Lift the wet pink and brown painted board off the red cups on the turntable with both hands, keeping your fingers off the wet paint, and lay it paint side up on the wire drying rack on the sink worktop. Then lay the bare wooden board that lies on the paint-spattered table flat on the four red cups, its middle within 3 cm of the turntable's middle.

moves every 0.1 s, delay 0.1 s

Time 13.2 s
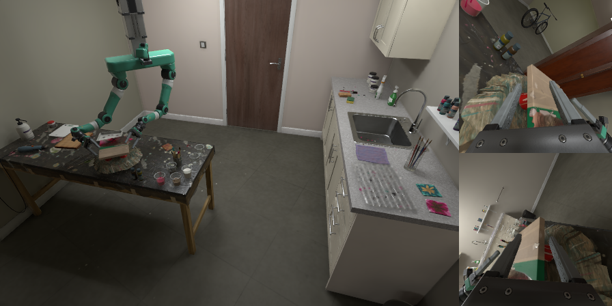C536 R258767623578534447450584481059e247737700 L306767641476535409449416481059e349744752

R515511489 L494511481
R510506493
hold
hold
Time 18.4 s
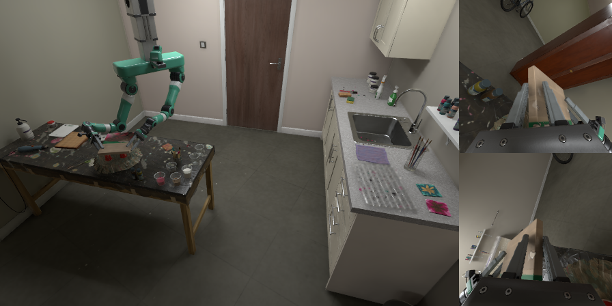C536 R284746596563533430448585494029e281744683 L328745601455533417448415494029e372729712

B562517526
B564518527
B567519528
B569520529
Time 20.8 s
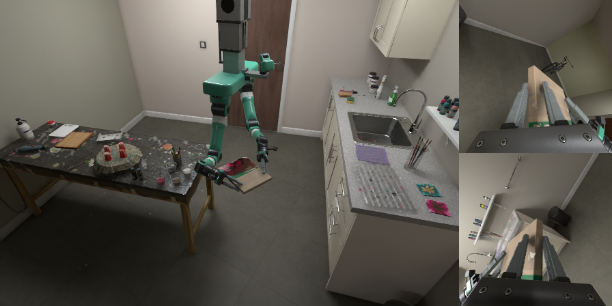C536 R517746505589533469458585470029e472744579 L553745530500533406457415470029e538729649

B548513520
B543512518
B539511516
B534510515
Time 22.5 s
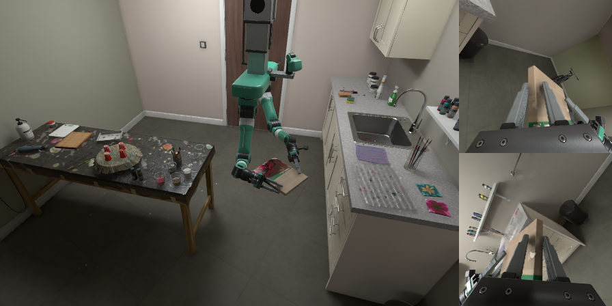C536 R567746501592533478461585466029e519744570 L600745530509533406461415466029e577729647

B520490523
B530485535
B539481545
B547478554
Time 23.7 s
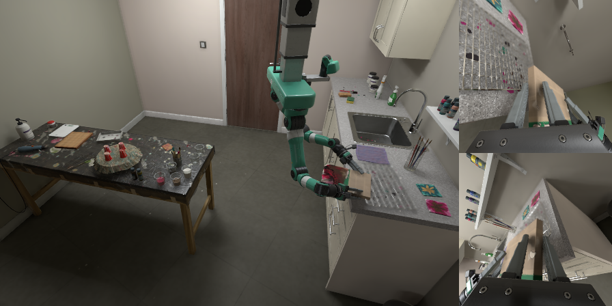C536 R678746491593533519479585452029e606744533 L696745531548533419479415452029e626729627

B553475561
B547478553
B539482545
B530486535
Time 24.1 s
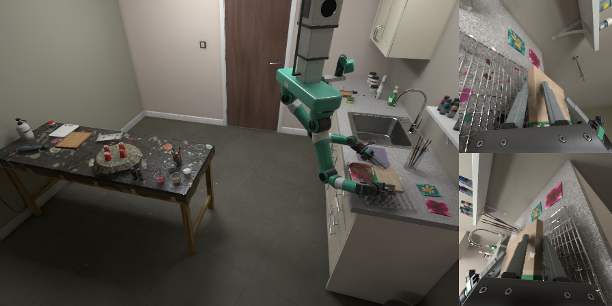C536 R723745501588533535488585449029e644744529 L734745543562533429488415449029e647729625

B519490524
R499501501 B509495512
hold
hold
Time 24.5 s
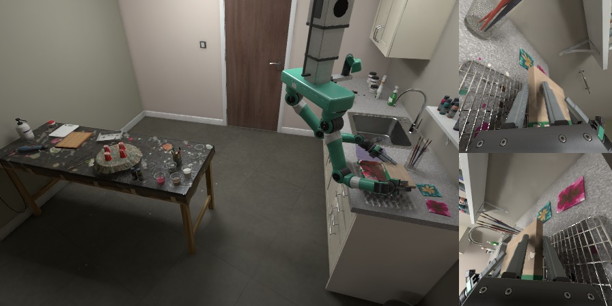C536 R742745507585533542492585449029e660744530 L748745551567533434491415449029e656729626

hold
hold
hold
hold
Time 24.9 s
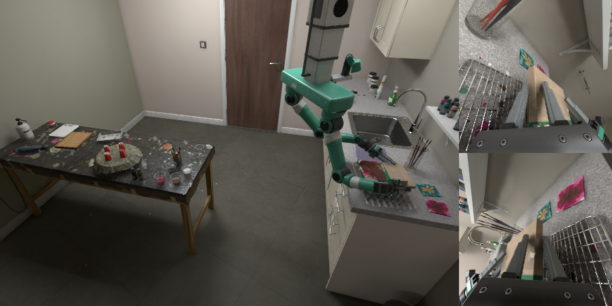C536 R741746507585533542492585449029e660744530 L748745551567533434491415449029e656729626

R503505503497499499500 L502505500502500498500
R504511505497499497500 L504511502502500496500
R504518506496499495500 L504517503502500493500
R503521506496499494500 L503521503502500493500
R502522504496499494500 L502522501502500493500
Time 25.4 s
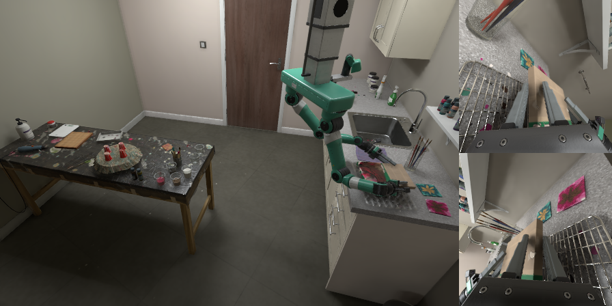C536 R742748508586530542495585448029e659745531 L749748552568530433488415449029e655730626

R502521503 L501522500502500495500
R502519502497500498500 L501519499
R501516502 L501517498
R501513501 L501513498503500499500
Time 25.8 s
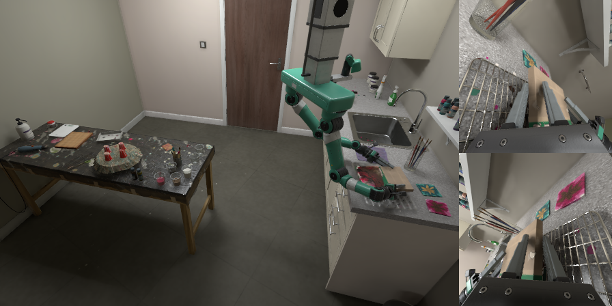C536 R742755509587525542501585447029e658747534 L749754553570525433483415450028e655731627

R501510501 L501510498
L501507498
hold
R502502501497500501500
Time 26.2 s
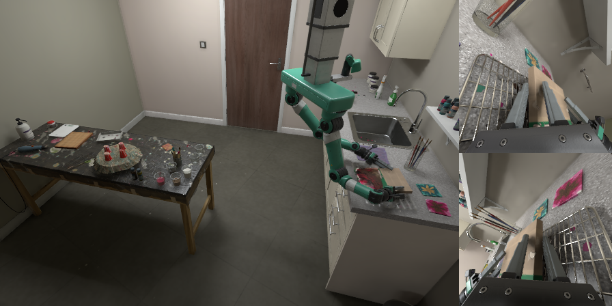C536 R742758509588525542501585447029e657747534 L749757553570525433482415450028e655730627

hold
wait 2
R501499502498500501514 L501500496503500500514
R502498503498500501524 L501499495503500501524
R502496504 L501497494
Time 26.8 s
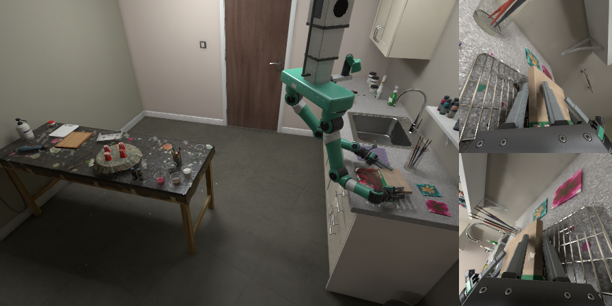C536 R742758509587525542501585447030e658747534 L749758553570525434483415450028e655730627

R501495504498500501517 L500495495503500500524
R500496505495500502500 L499496496506500499500
R499499507491501503506 L496499496510500499505
R500499506486501503500 L497499495514499498500
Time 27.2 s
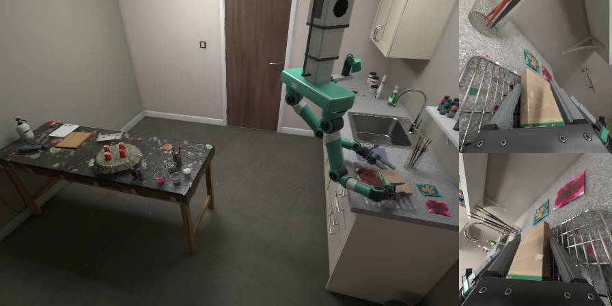C536 R743756510587527540500583444062e657747535 L749756551570528435483417447062e656729625

R500501505483501504500 L497501496517498498500
R501501504481501504500 L499501496519498498500
R501501503480501505500 L500501497520498499500
R502503502480501505500 L501503498521498499500
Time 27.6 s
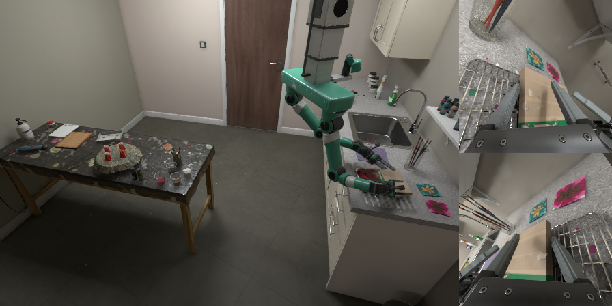C536 R742756512586537534496572431068e657749538 L748756550572537441482428433067e655727622

R502504501481501506500 L501504499520498499500
R502504500483501505500 L501504499519499500500
R501504499485501505500 L501503500516499500500
R500502498 L501501502
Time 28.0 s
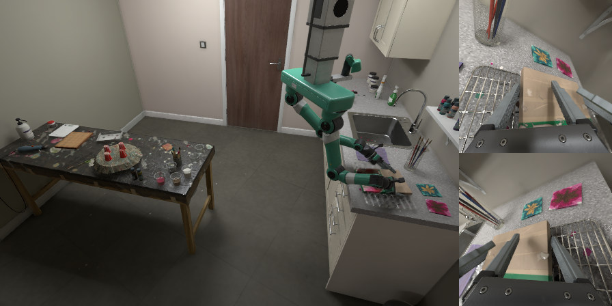C536 R743758512584549523490555417068e657750542 L749758549573549453484445418067e656722617

R500501496495500502500 L501500504505500500500
R499499493 L501499506
R498497491 L502498509
R498494489 L502495511
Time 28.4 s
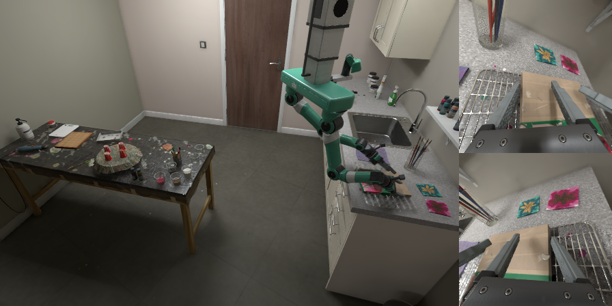C536 R743758511583553518489547413067e658750542 L749758550573553458484453413067e657719615

R498492489501500500512 L502492512499500501513
R499488490505500500500 L502488510495500502500
R499485493510500499500 L501485506490500503500
R500483496516500499500 L501484503484500504500
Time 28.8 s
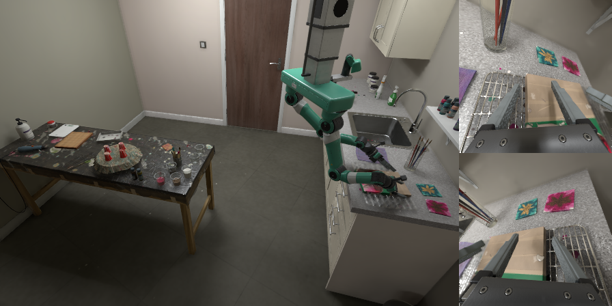C536 R742756508583553519489549413078e659749539 L750756554573553457484452414067e657722618

R500484499520500499500 L500484501481500505500
R500485500522499499500 L500485500479501505500
R501486502521499499500 L501485499480501505500
R501485502518499499500 L501486498482501505500
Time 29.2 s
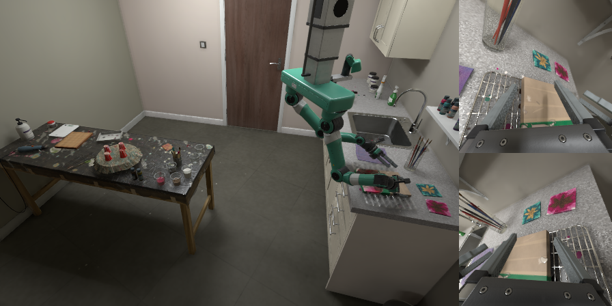C536 R742751507583548529489565424079e660746534 L750750554570548447487436425080e657726622

R501486502514500499500 L501486498486500504500
R501489502509500499500 L500490498491500503500
hold
R500498501502500500500
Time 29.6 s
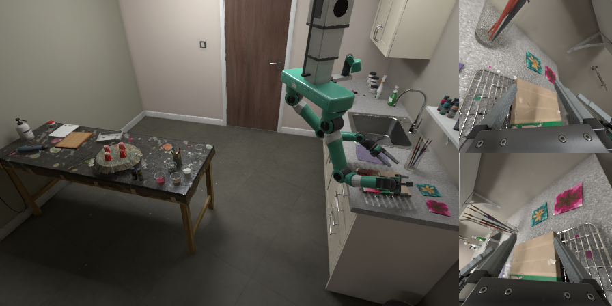C536 R743746507583541537490577437079e661744530 L750746554568541439490423437080e657727625

L500499500
hold
hold
B499501500
B498504502
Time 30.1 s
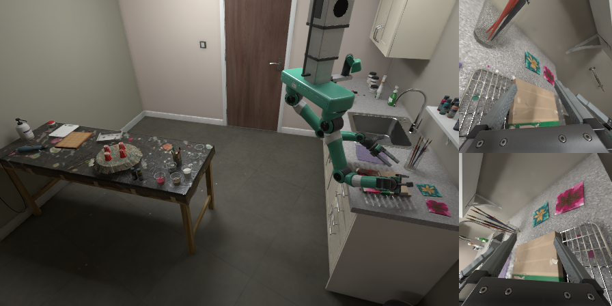C536 R743746508583540538490578438079e661744530 L750746554568541439491422438080e657727625

B496507504
B494511506
B491516508
R499500500 B489520510
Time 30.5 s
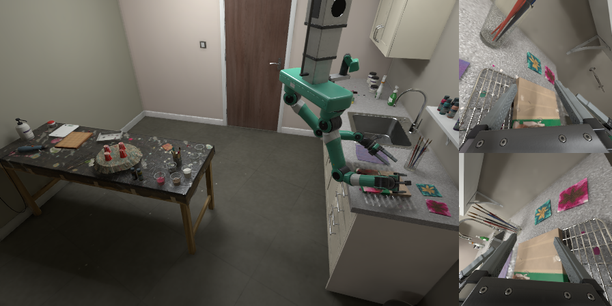C536 R741746511583540539491578438079e660744532 L748745557568541439491422438080e655727627

B487524513
B485527515
B483531517
B480534518
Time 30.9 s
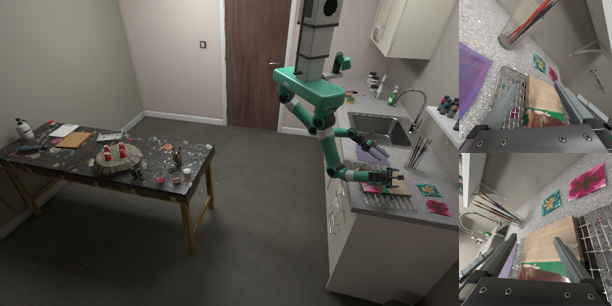C536 R736746523581540542494578438079e655744540 L741745570571541442494422438080e647727635

B478538520
B477541522
B475545524
B473548526
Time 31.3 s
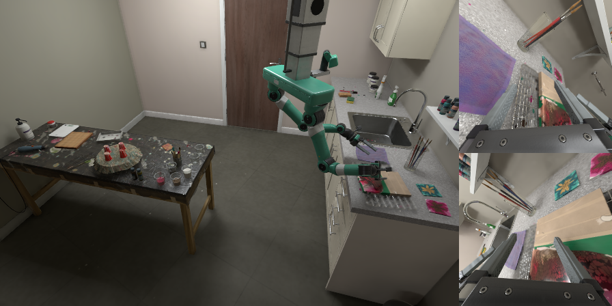C536 R727746542579540547497578438079e645744553 L730746588574541446497422437080e632727647

B471550527
B470553529
B468556530
B466558532
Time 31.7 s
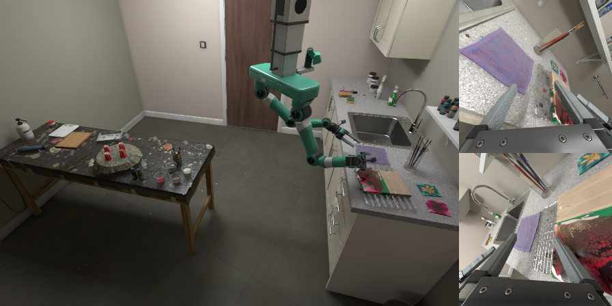C536 R714746565575540553502578437079e632744570 L713745612578541452502422437080e612727663

B465560533
B464562534
B463564534
B462566535
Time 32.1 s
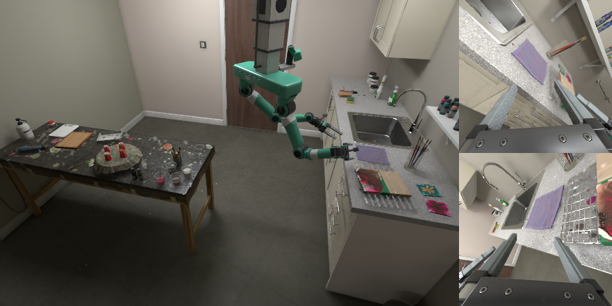C536 R696746592570540559508578438079e614744589 L690745638582541460508422438080e585727679

B461567536
B460568537
B460568538
B459569538
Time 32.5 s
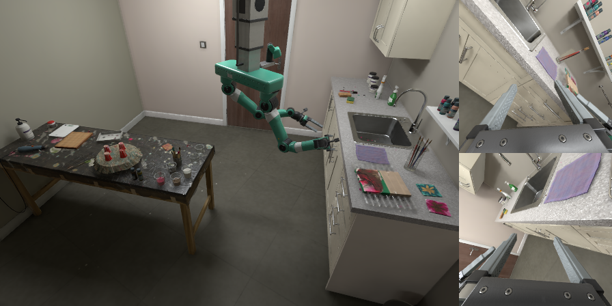C536 R673746619563540566514578439079e592744607 L663746665586541468514422439080e554727694

B459570538
B459571538
B459570538
B459570538
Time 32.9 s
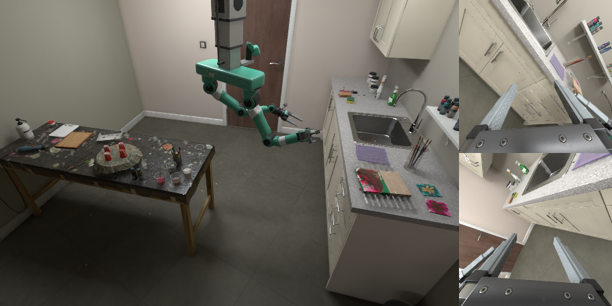C536 R646746645556540573521578441079e567744625 L631746689589541478521422441080e520727707

B459570538
B460569538
B460568537
B461567536
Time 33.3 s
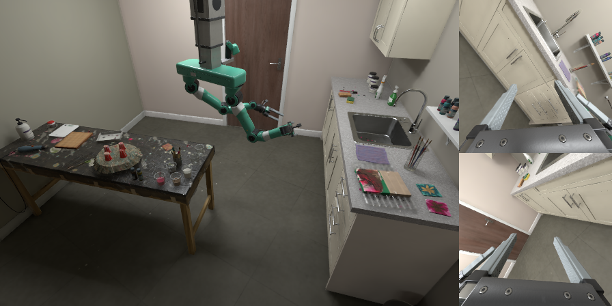C536 R617746668548540578527578444079e541744639 L597746710590541487527422443080e485727716

B462566535
B463564535
B464562534
B465560533
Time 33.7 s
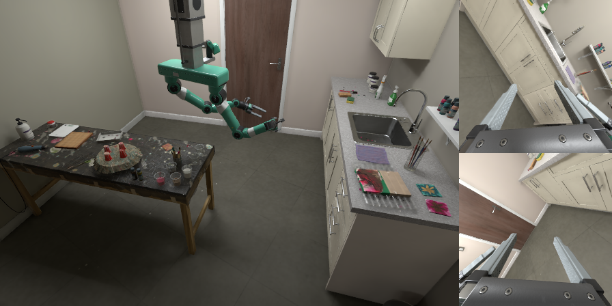C536 R588746686540540583532578446079e514744650 L564746726591541496533422446080e451727721

B466558531
B468556530
B469553529
B471550528
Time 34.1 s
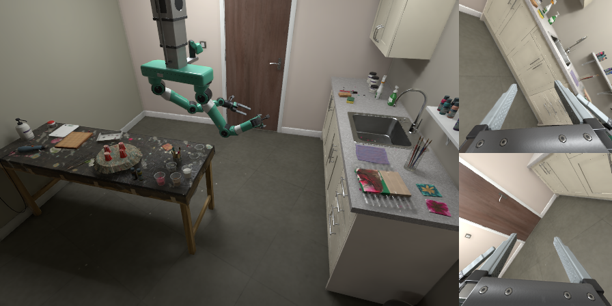C536 R560746700532540586537578449079e490744657 L533746737591541504537422450080e420727722

B473548526
B475545524
B476542522
B478538520
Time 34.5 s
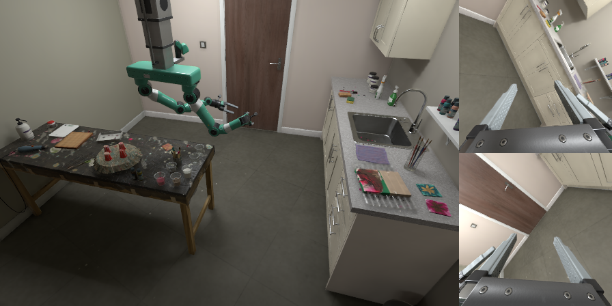C536 R537746709526540588540578452079e469744662 L507746745591541511541422452080e395727722

B480534519
B483531517
B485527515
B487524512
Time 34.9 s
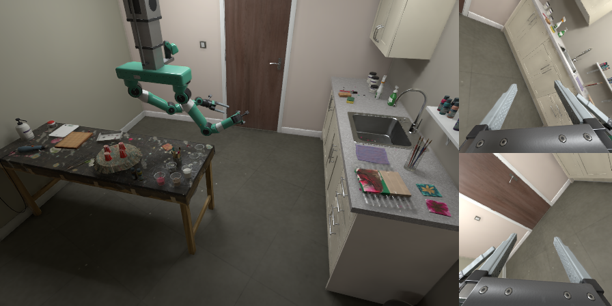C536 R520746714521540589543578454079e454744664 L488746748590541516543422454080e377727720

B489520511
B491516509
B494512506
B496508504
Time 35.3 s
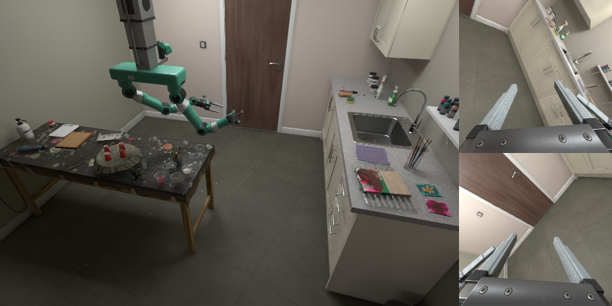C536 R510746717519540590544578456079e445744665 L478746750589541518544422456080e366727718

hold
hold
hold
hold
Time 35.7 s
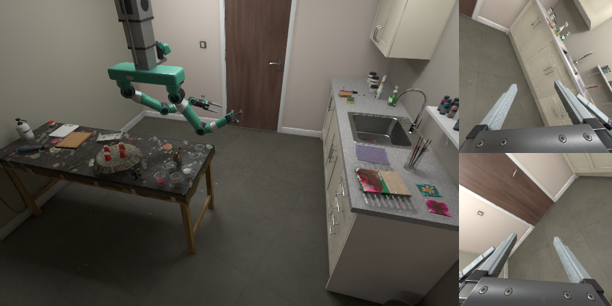C536 R509746718518540590544578456079e443744665 L476746751589541519545422456080e364727718

hold
B501501501
B503506507
B506514517
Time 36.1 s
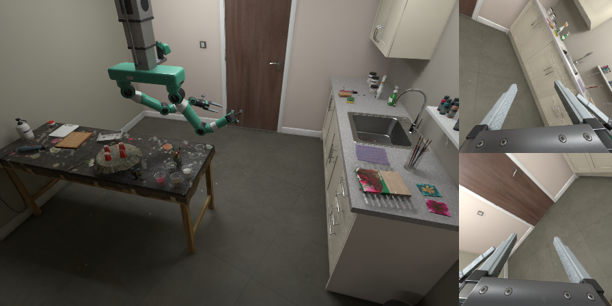C536 R509746718518540590544578456079e443744665 L476746751589541519545422456080e364727718

B510523529
B513532540
B517540549
B519547558
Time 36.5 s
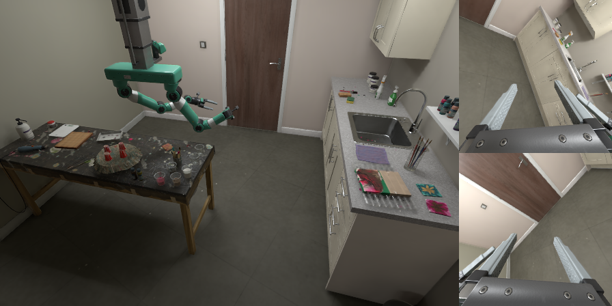C536 R497745738510540591548578460079e437744677 L461745768587541527548422460080e355727724

B522554565
B523559572
B525564578
B525567582
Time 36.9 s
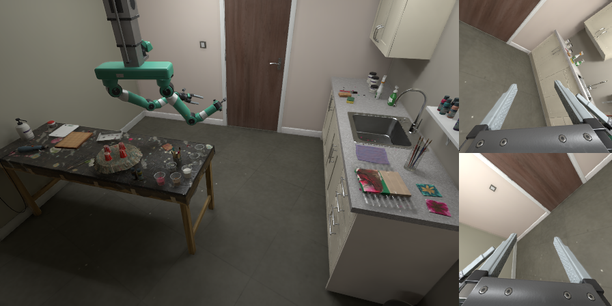C536 R465746778493540591555578470079e419744705 L424745800581541542555422470080e329727736

B526569584
B527570586
B527570586
B526569584
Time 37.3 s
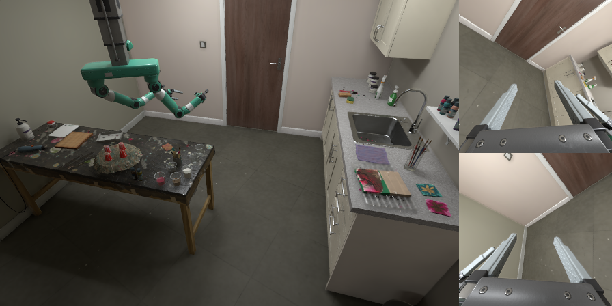C536 R415746818472540587560578484079e388744736 L370745830569541560560422484080e293727745

B525567581
B524563576
B523558571
B520552564
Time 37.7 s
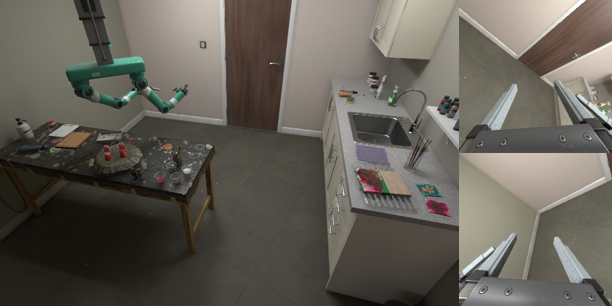C536 R359746843453540579562578497079e351744758 L313746845553541574563422498080e257727746

B518545556
B515537546
B513529536
B509521526
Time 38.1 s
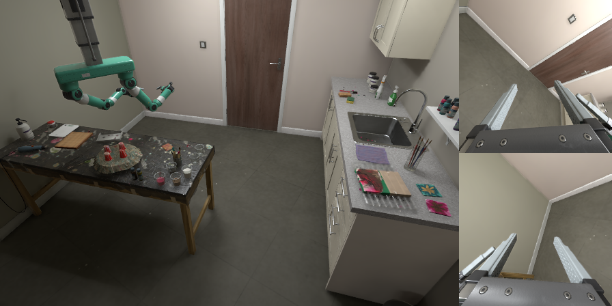C536 R320746853442540571562578507079e322744768 L274746848542541581562422507080e231727741

B506512516
hold
hold
hold
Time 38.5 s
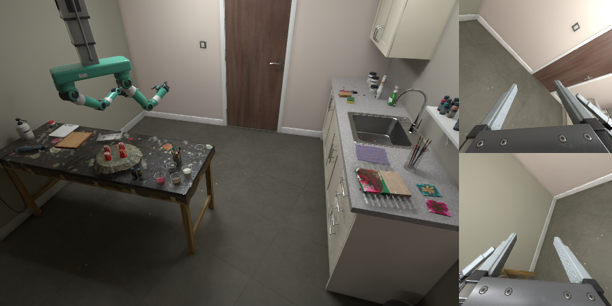C536 R310746855439540568562578509079e313744771 L264746848538541583562422510080e223727738

hold
hold
hold
R496501501499500501500 L489496505501497497500
R491502502498499502500 L477491511502493493500
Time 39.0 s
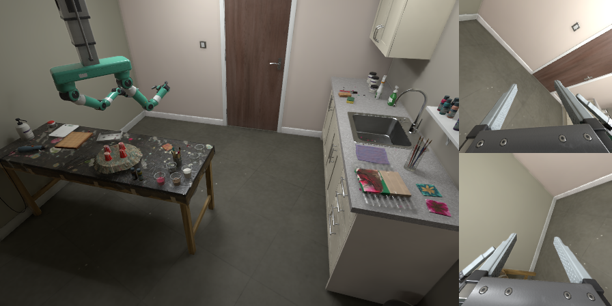C536 R310746855439540568562578509079e313744771 L264746848538541583562422510080e224727739

R485504504496499503500 L461486519503488489500
R480505505495499504500 L449483523504485485500
R477506506493499505500 L437479525506482483500
R474507506493499505500 L429476525508480481500
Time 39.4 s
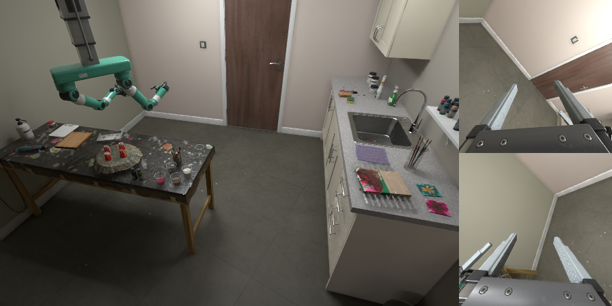C536 R306747856437541566560580507079e312744772 L254742853533535588553416513080e220727739

R472508505492499505500 L423474522509480480500
R472508505492499505500 L421474519510480479500
R471508504492499505500 L419474515511481479500
R471508503492499505500 L418474511512481479500
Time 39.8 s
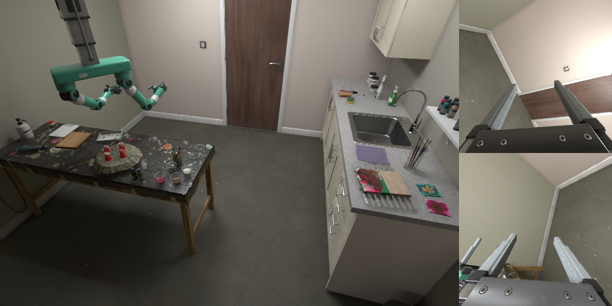C536 R298749858434542562555584501079e309745773 L231734860520521596530406514080e213727740

R471508502492498505500 L418473507513482480500
R471508502491498505500 L417473502513483480500
R471508502491499504500 L418473498514484481500
R470508502491499504500 L418474494515484481500
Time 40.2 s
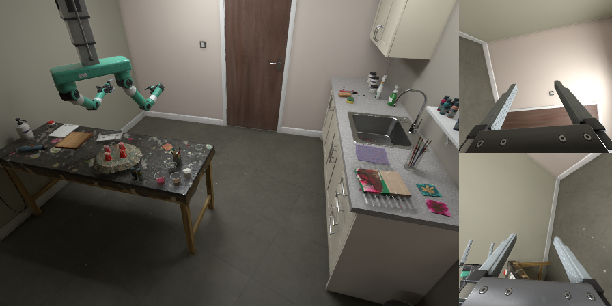C536 R289752859431544557550586494079e306745774 L205725863503505600505400505080e205727740

R470508500492499504500 L418474489516485482500
R470508499492499504500 L418474485516486482500
R470509498491499504500 L419474481517487483500
R469509498491499503500 L420474477518487484500
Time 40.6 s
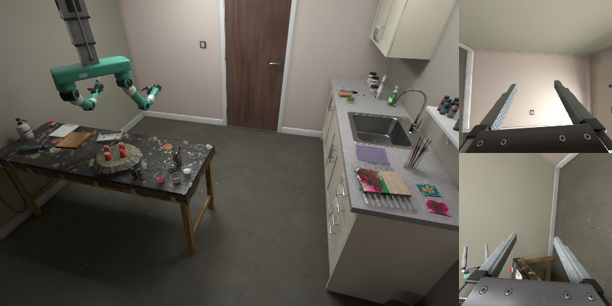C536 R279754859428546552546588486079e302745775 L179717860486489598485402487080e198728739

R469509497491499503500 L421474473519488485500
R469508497491499503500 L422475469520489485500
R469509496491499503500 L424475465520490486500
R469509495491499503500 L426475462521491487500
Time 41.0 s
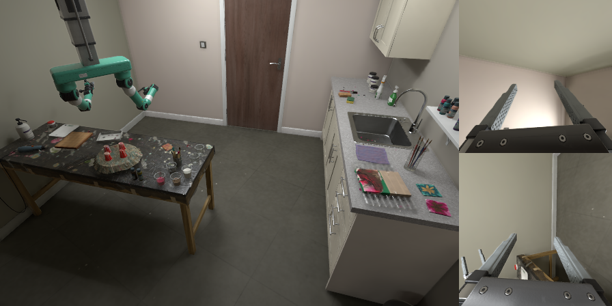C536 R269757858426549546544587478079e299746775 L153708852469474591472411465080e191728737

R469509494491499503500 L429475457521491489500
R468509493490499502500 L432475453522492490500
R467509492490500502500 L435474449521492493500
R465509491490500502500 L439474446521493497500
